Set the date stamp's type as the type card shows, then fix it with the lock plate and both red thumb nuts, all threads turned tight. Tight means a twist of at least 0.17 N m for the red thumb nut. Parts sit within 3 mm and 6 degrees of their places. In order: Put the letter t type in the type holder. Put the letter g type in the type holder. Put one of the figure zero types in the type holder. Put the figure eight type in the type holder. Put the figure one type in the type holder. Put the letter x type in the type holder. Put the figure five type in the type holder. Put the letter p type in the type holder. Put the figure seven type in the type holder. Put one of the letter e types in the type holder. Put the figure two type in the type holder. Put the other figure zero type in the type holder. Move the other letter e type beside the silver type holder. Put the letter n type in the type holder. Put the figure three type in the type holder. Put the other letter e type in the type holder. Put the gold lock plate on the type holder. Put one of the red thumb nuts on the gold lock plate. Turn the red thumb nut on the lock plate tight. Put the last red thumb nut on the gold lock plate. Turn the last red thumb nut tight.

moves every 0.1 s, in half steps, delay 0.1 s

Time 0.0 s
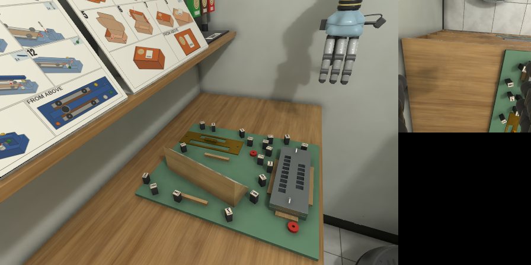C534 R608565434500600500461500408152t500408676i530590678m500590678r470590678e678419382

hold
Ri500503499r500503499
Ri500513494r500513494
Ri500520490r500520490
Ri500528483r500528483
Ri500522485r500522485
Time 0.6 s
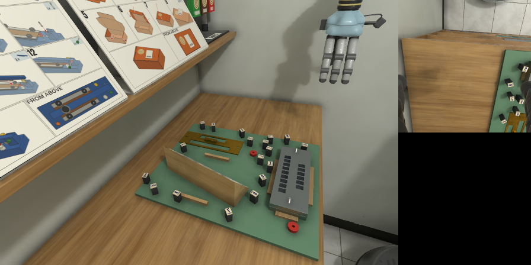C534 R608565434500600500461500408152t500408676i530606671m500590678r470606671e678419382

Ri500512491r500512491
Ri500506495r500506495
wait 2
R498500497t500504500i500502498m500497500r500502498
R494500495t500507500m500493500
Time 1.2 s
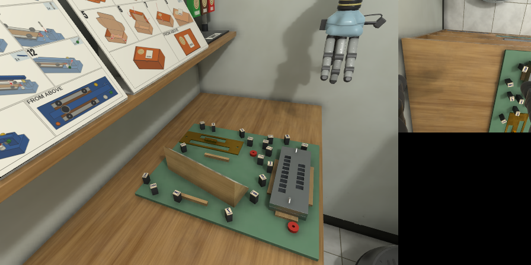C534 R608565434500600500461500408152t500407676i530623659m500590678r470623659e678419382

R485500491500502500500t500510500m500490500
R478500484t500510500m500490500
R471500479500504500500t500510499m500490499
R466500476498504501500t500508499m500490499
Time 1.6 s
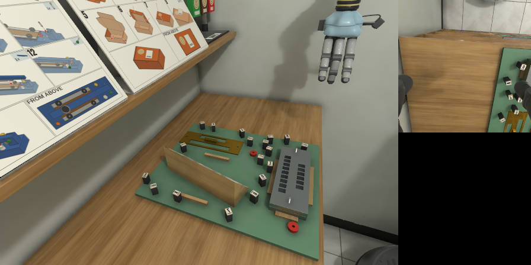C534 R606565432500600500460500408139t500417676i530622659m500579679r470622659e676419382

R463500475498504501500t500507499m500490499
R463500475500504500500t500506500m500489500
R463498475500504500500t500507500m500489500
R465498474498504501500t500508500m500489500
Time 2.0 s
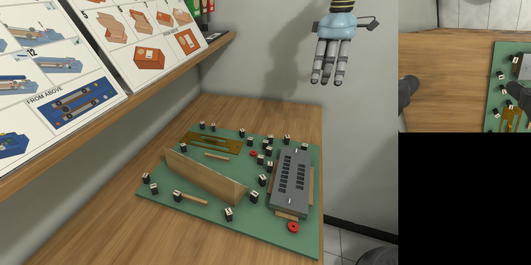C534 R598565426500600500457499410114t500427676i530622659m500565678r470622659e671419380

R466500476498504501500t500508500m500489500
R466502476498504501500t500509500m500489500
R463500475500504500500t500509500m500488500
R463500475500504500500t500509500m500488500
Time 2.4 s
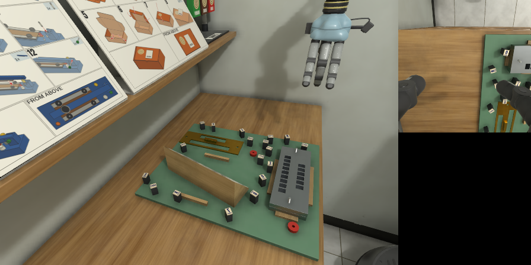C534 R590565421499600499454498411092t500436676i530622659m500551678r470622659e667420380

R463500475498504501500t500509500m500488500
R466500476498504501500t500509500m500488500
R466498476500504500500t500509500m500488500
R465500474500504500500t500509500m500488500
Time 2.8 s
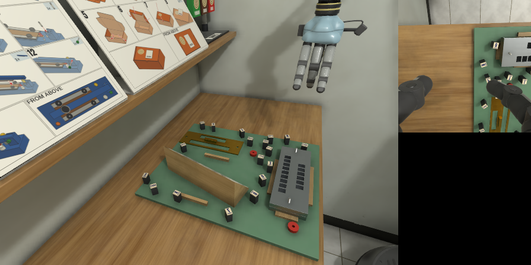C534 R583565416499600498451498413068t500446676i530622659m500537678r470622659e663421379

R465500474498504501500t500510500m500489500
R464500477498504501500t500511500m500490500
R464502477500504500500t500512500m500496500
R465508474500504500500t500512500m500496500
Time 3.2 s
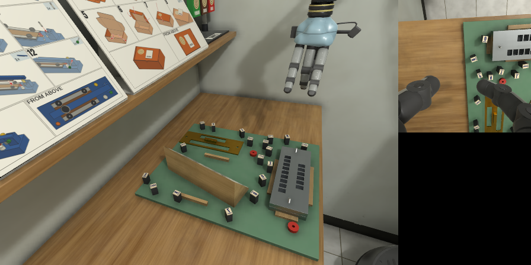C534 R577565411499600498449497414047t500455676i530622659m500526678r470622659e660422378

R466520476500504503500t500512500
R468532479500504503500t500512499
R474536482t500502500
R480530488500502500500t500506498i500501499m500488497r500501499
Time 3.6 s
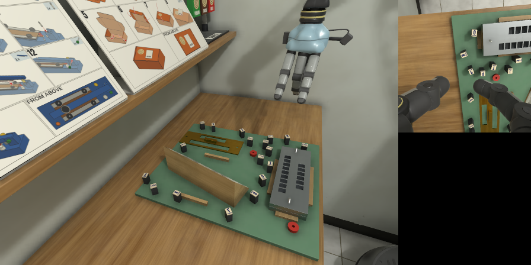C534 R570569406498600498446497416030t500469676i530622659m500522678r470622659e654425378

R489516493t500502500i500502498m500499500r500502498
R500506497t500505500
Ri500503497r500503497
Rt500504501m500503501
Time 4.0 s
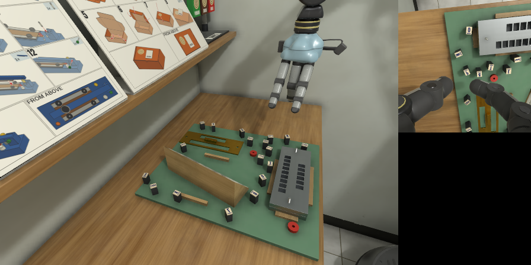C534 R567573405498600498446497416022t500473675i530621660m500518677r470621660e651427379

R500500500t500506498i500501499m500489496r500501499
R496506498t500502500i500504497m500501500r500504497
R489516493i500505496r500505496
R479538486500502500500i500504496r500504496
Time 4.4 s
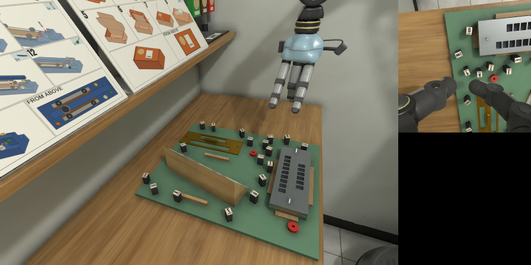C534 R567574404498600498446497416016t500477675i530622659m500516676r470622659e650428379

R466560476498504501500m500503501
R455582469498506501500i500501499r500501499
R450596465498506501500i500504496r500504496
R449598464500506500500
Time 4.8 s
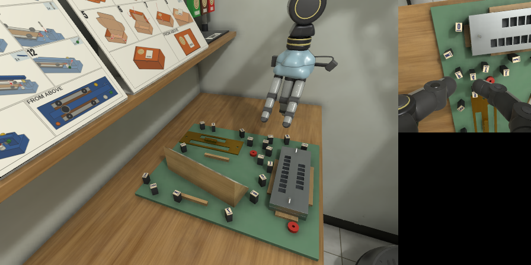C534 R559587399498600497443496418021t500477676i530622660m500521678r470622660e638437382

R452590464i500504497r500504497
R461568472500504503500
R475546481i500502498r500502498
R488522491
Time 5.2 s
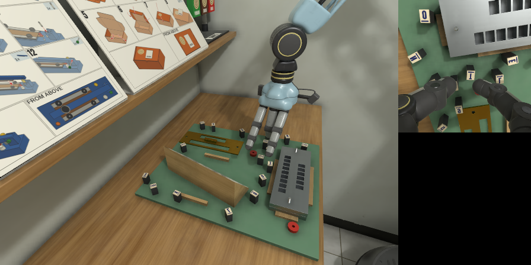C534 R551604393498600496440495420021t500477676i530625657m500521678r470625657e626448382

R495508496
hold
hold
hold
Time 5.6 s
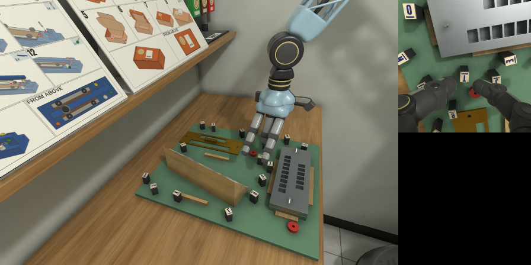C534 R549606392497600496440495420021t500477676i530625656m500521678r470625656e625448382

hold
R502512499
R502526499500498500500
R500532500
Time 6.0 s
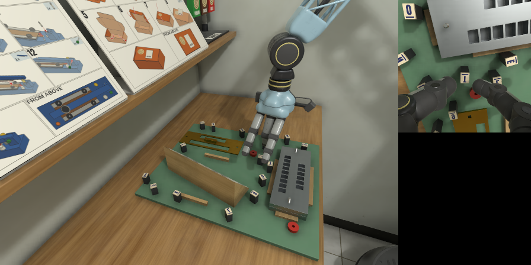C534 R550608392497600496440495420021t500477676i530625656m500521678r470625656e625449382

R500528500
R500520500
R502516499
hold
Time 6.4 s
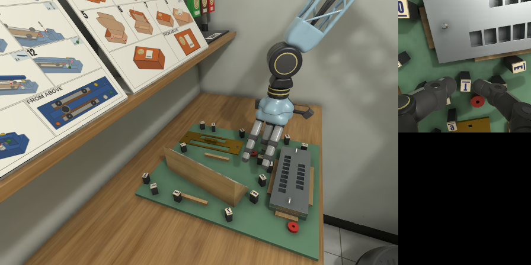C534 R549613392497600496441495420021t500477676i530625656m500521678r470625656e622452383

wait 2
R500500500
Rt500501500m500499500
Rt500505500m500495500
hold
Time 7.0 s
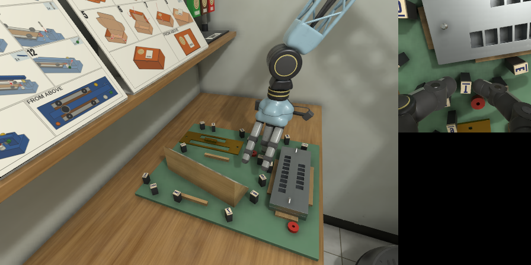C534 R550614392497600496441495420020t500477676i530625656m500521678r470625656e622453384

Rt500505500m500495500
Rt500505500m500495500
Rt500499500m500499500
Rt500502499i500498502m500495498r500498502
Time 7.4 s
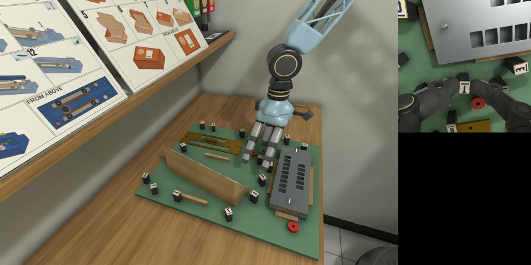C534 R550614392497600496441495420012t500482676i530625656m500516678r470625656e622453384

Rt500505498i500493506m500491496r500493506
R500498500t500508497i500493506m500489495r500493506
R500486500i500493506m500490496r500493506
R500470497i500492506m500490496r500492506
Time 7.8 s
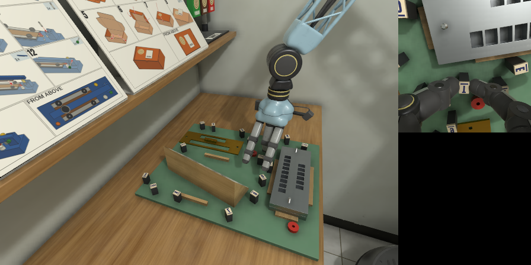C534 R550613392497600496441495420009t500482676i530619662m500515677r470619662e622452383

R509448483502496499500i500492506r500492506
R519434462502492499500i500492506r500492506
R532444430500486500500i500492505r500492505
R545468404499482498500
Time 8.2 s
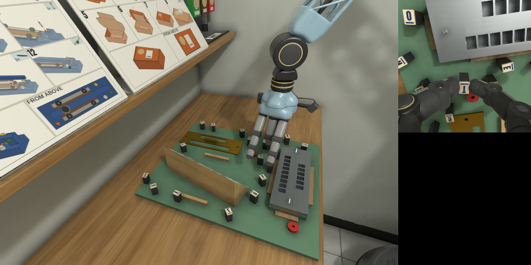C534 R552603387497600497444496417009t500482675i530611668m500515677r470611668e628443378

R551488392499480498500
R547496398499480498500i500495503r500495503
R538498422500486500500i500494503r500494503
R523500452499490498500
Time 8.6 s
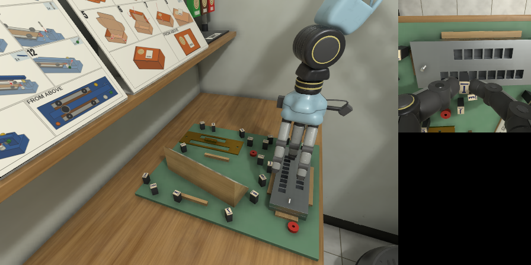C534 R561600368498600496455496411009t500482675i530605672m500515677r470605672e630437370

R510500477
Ri500497501r500497501
Ri500496501r500496501
hold
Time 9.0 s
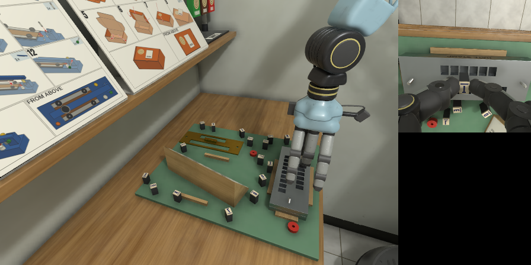C534 R564600362498600496459496409009t500482675i530599675m500515677r470599675e630435367

hold
R502504499501500504500
R500508497501502507500
R500510497
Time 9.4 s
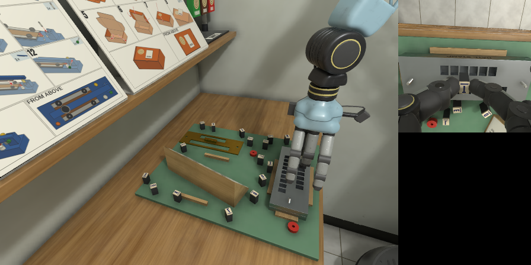C534 R564601361496600496458495409009t500482675i530595676m500515677r470595676e630435367

R500512500
R500512500
R500512500
R500510500
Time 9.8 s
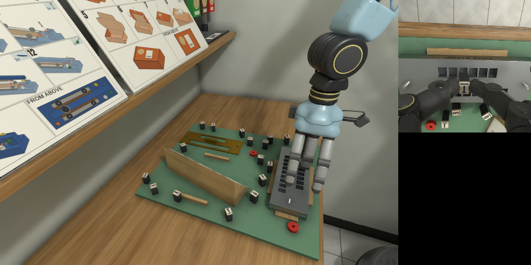C534 R564603361495600496458494409009t500482675i530595676m500515677r470595676e629436367

R500512500
R500512500
R502512499
R500512500
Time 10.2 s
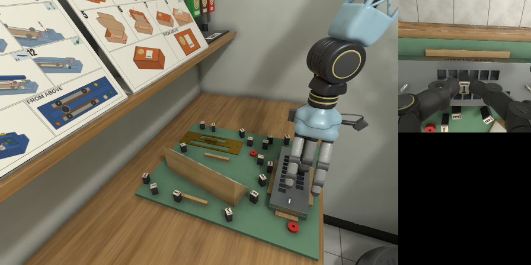C534 R564606361495600496458494410009t500482675i530595676m500515677r470595676e627438368

R500512500
R500512500
R502510499
R500510500
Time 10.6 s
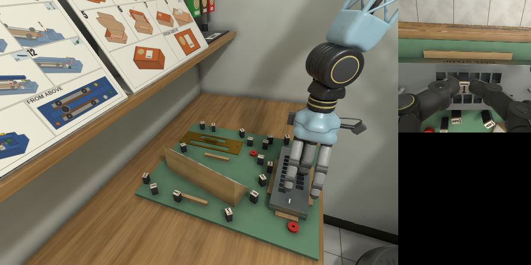C534 R564608361495600496458494410009t500482675i530595676m500515677r470595676e625439368

R500510500
R500508500
hold
hold
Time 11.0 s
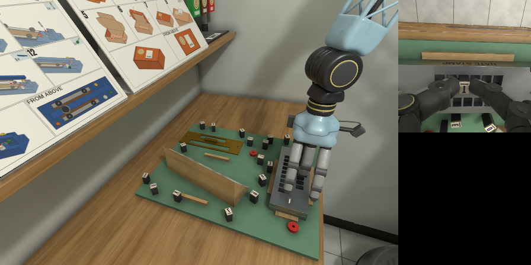C534 R564610361495600496458494410009t500482675i530595676m500515677r470595676e624440368

hold
Rt500504499m500495499
Rt500499500m500499500
Rm500501500
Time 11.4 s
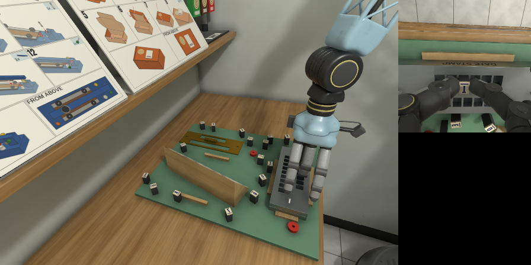C534 R564610361495600496458494409011t500481676i530595676m500516678r470595676e624440368

Rt500499500
Rt500499500m500501500
Rt500499500i500502499m500501500r500502499
Rt500495500i500504498m500506500r500504498
Rt500494500i500516492r500516492
Rt500496500i500520489r500520489
R501498502i500516490r500516490
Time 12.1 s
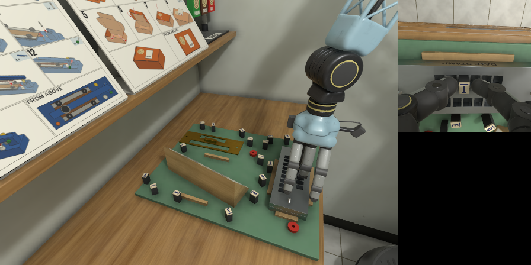C534 R564610361495600496458494409020t500477676i530601673m500520678r470601673e624440368

R500490500t500499500i500514490m500501500r500514490
R500478500i500510492r500510492
R487454500506502501500
R466426499512508503500i500502498r500502498
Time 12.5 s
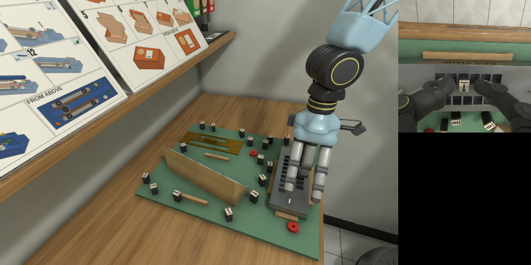C534 R564608361495600496458494409024t500475676i530622659m500522678r470622659e626439368

R438410492521514507500i500503497r500503497e517454424
R413412489526520510500e505468428
R394422491529524511500e489490443
R380442492530526512500i500504496r500504496e468514459
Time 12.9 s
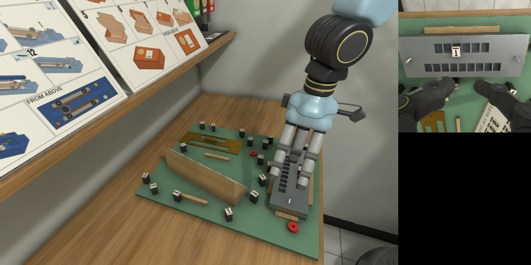C534 R550590360490599511448505415025t500475676i530622660m500523678r470622660e628431353

R370462492531528514500e447536468
R363482490529530518500e428552457
R357496489525530519500
R357502489520530520500
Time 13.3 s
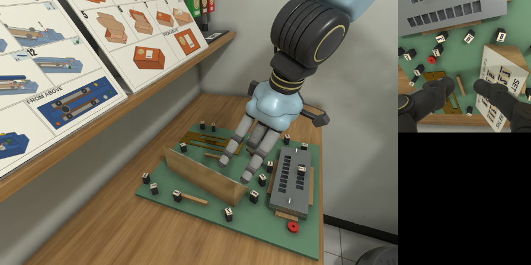C534 R527583359487594530433514427025t500475676i530622659m500523678r470622659e619437348

R359504491515528519500
R361516491512526519500
R365530493509526518500
R378548493506522518500e425608446
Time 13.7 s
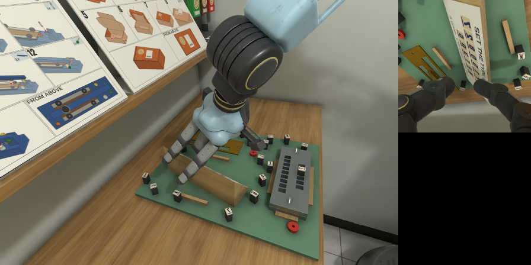C534 R499583358484589543418512444025t500475676i530622659m500523678r470622659e603453337

R394556494502520516500e435608436
R405560495501516514500e443612446
R414556493500514513500
R422556497500512510500
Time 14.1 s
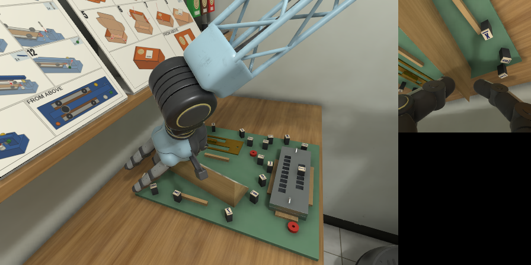C534 R476593356483586547409504458025t500475676i530622659m500523678r470622659e589476327

R428552498500512510500
R438548498499510508500
R448540498499508508500
R466526501499506506500
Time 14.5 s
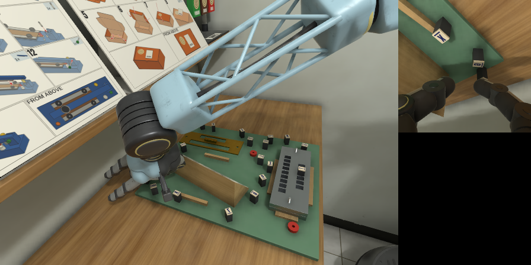C534 R460604355482586548405499468025t500475676i530622659m500523678r470622659e580506324

hold
R496504501
hold
hold
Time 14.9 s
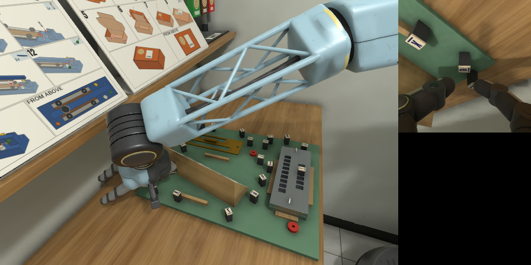C534 R457607355482586549405497470025t500475676i530622659m500523678r470622659e579511324

R502514499498496501500
R504526499498492501500
R506532501
R503528500
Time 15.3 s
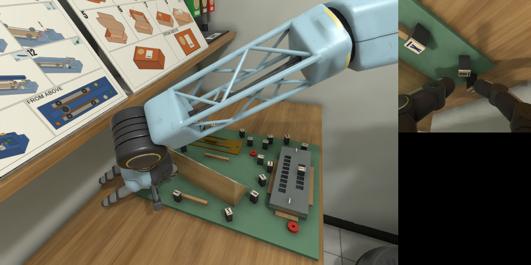C534 R457609355480586548405496468025t500475676i530622659m500523678r470622659e579510325

R500522500
R500516500
hold
R500502500
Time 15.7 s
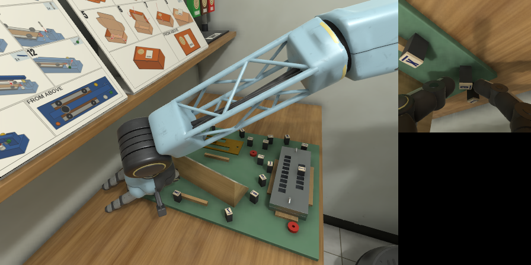C534 R457614355480586547406496467025t500475676i530622659m500523678r470622659e579513325

hold
hold
Rt500502500i500503497m500499500r500503497
Rt500505500m500495500
hold
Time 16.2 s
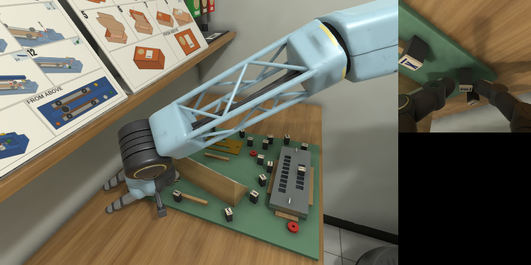C534 R457615355480586547406496467022t500476676i530622660m500521678r470621660e579513325

Rt500505500i500503497m500495500r500503497
Rt500505500m500495500
Rt500501499m500498499
Rt500503498i500502498m500494497r500502498
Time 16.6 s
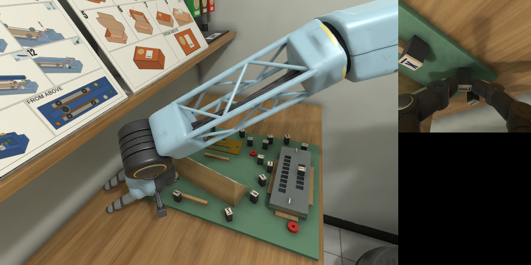C534 R457615355480586547406496467015t500480676i530621661m500518679r470621661e579513325

Rt500506497i500498501m500490495r500499501
R500498500t500507497i500494504m500489496r500494504
R500484500i500493505r500493506
R503468500500502503500i500496503r500492506
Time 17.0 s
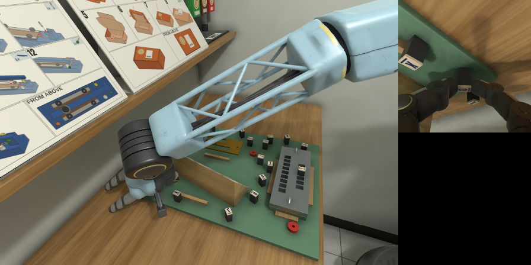C534 R457614355480586547406496467013t500480675i530610668m500517677r470615665e579512325

R514440502493512508500i500499501r500492505
R528420501487524513500i500501499r500493505
R543408500479540519500i500501499r500494503
R556416497473550524500r500494503
